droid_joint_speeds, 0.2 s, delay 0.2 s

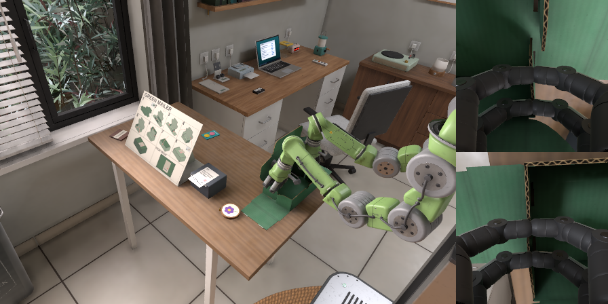R joints -11 5 34 70 122 147 46, 506 -111 58, -5 0 -100, 6 100 0, 0, tips 19 -6 127, 18 5 128, -18 5 129, -18 -5 129. L joints -12 -4 48 64 139 117 61, 552 106 60, 21 -1 -98, 3 100 -1, 0, tips 19 6 129, 18 -4 129, -18 -4 129, -18 6 129. Torso joints 701. Base. Camera 107 974 953, 50 -62 -60, -74 -67 7

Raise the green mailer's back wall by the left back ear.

[0.00, 0.00, 0.00, 0.00, 0.00, 0.00, 0.00, 1.00, 0.000, 0.000, 0.000, 0.000, 0.000, 0.000, 0.000, 0.000, 0.000, 0.000, 0.000, 0.000, 0.02, -0.03, 0.16, 0.02, -0.13, 0.23, -0.15, 0.71, -0.003, 0.105, 0.018, 0.000, -0.139, 0.027, 0.000, -0.142, 0.030, 0.000, 0.149, 0.031, 0.001, 0.000, 0.000, 0.00]
